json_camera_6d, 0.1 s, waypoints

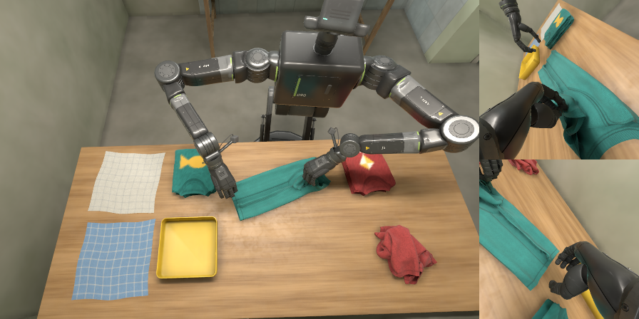R -44 105 1022, 1 42 91, 52 77 -36, 35, tips 15 22 124, 21 72 125, 4 72 125, -12 72 122, -28 75 109. L 297 73 1074, 5 60 80, 98 -18 7, 0, tips 15 -55 118, 28 -55 125, 4 -50 123, -12 -50 122, -28 -52 110. Base. Camera 1074, -1 -42 -91
{"right": {"position": [-0.044, 0.105, 1.022], "rotation": [0.852, -0.478, 0.215, 0.524, 0.769, -0.365], "gripper": 0.035, "thumb": [0.015, 0.022, 0.124], "index": [0.021, 0.072, 0.125], "middle": [0.004, 0.072, 0.125], "ring": [-0.012, 0.072, 0.122], "little": [-0.028, 0.075, 0.109]}, "left": {"position": [0.297, 0.073, 1.074], "rotation": [-0.185, -0.780, 0.597, 0.982, -0.177, 0.072], "gripper": 0.000, "thumb": [0.015, -0.055, 0.118], "index": [0.028, -0.055, 0.125], "middle": [0.004, -0.050, 0.123], "ring": [-0.012, -0.050, 0.122], "little": [-0.028, -0.052, 0.110]}, "base": [0.000, 0.000, 0.000]}

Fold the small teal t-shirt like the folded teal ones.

{"right": {"position": [-0.044, 0.105, 1.022], "rotation": [0.852, -0.478, 0.215, 0.524, 0.770, -0.365], "gripper": 0.035, "thumb": [0.015, 0.022, 0.124], "index": [0.021, 0.073, 0.125], "middle": [0.004, 0.072, 0.125], "ring": [-0.013, 0.072, 0.122], "little": [-0.028, 0.076, 0.109]}, "left": {"position": [0.297, 0.067, 1.057], "rotation": [-0.194, -0.755, 0.627, 0.979, -0.188, 0.077], "gripper": 0.001, "thumb": [0.019, -0.070, 0.109], "index": [0.020, -0.038, 0.117], "middle": [0.005, -0.046, 0.121], "ring": [-0.012, -0.049, 0.122], "little": [-0.028, -0.052, 0.110]}, "base": [0.000, 0.000, 0.000]}
